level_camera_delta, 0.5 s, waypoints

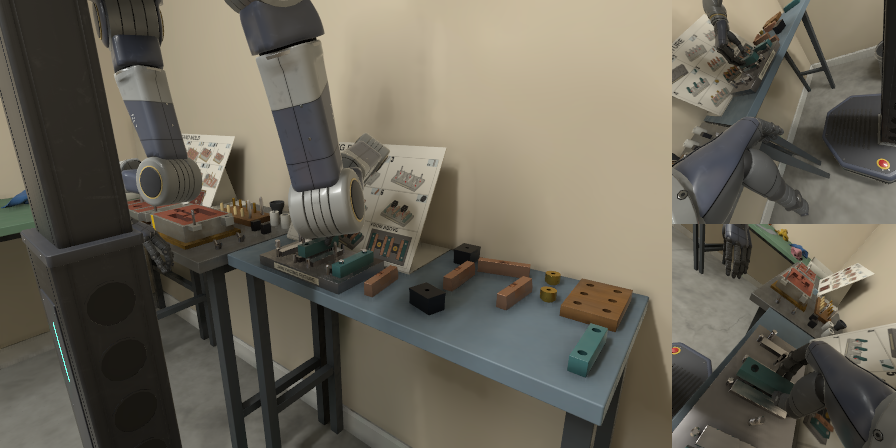R -45 314 903, -8 100 -4, -73 -3 68, 18, tips 15 30 124, 23 63 125, 7 64 125, -10 43 56, -22 42 51. L -479 366 887, 0 100 0, -100 0 -1, 96, tips 15 12 123, 21 -106 124, 4 -106 125, -13 -107 122, -28 -104 102. Base. Camera 1203, -1 30 96, 100 4 0

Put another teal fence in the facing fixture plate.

R499518500500500500485t503526490i499487496m498487494r500500500l500500500 L500500500
